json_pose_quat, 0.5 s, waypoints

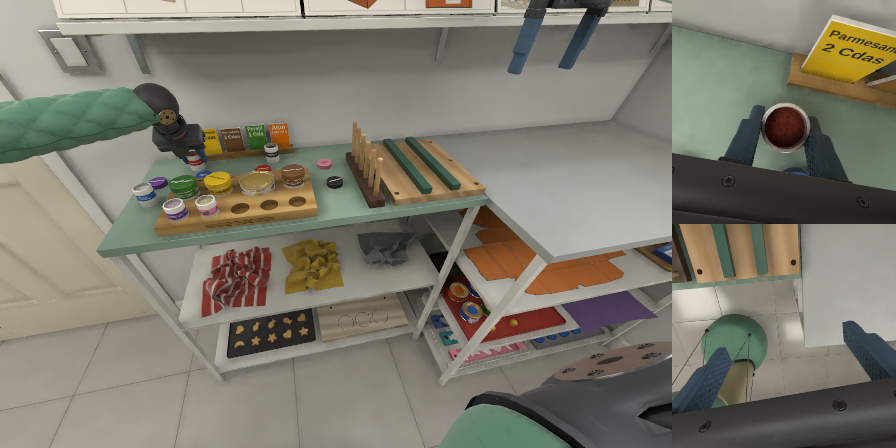R 505 -542 309, 0 0 -100, 0 -100 0, 110. L 934 127 34, 50 -7 -87, -15 -99 0, 39. Base. Camera 139 -31 399, 70 -25 -67, -34 -94 0
{"right": {"position": [0.505, -0.542, 0.309], "rotation": [0.001, -1.000, 0.000, 0.001], "gripper": 0.110}, "left": {"position": [0.934, 0.127, 0.034], "rotation": [0.017, 0.963, -0.071, 0.259], "gripper": 0.039}, "base": [0.000, 0.000, 0.000]}

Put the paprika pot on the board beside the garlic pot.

{"left": {"position": [0.809, 0.080, 0.108], "rotation": [0.017, 0.963, -0.071, 0.260], "gripper": 0.030}}
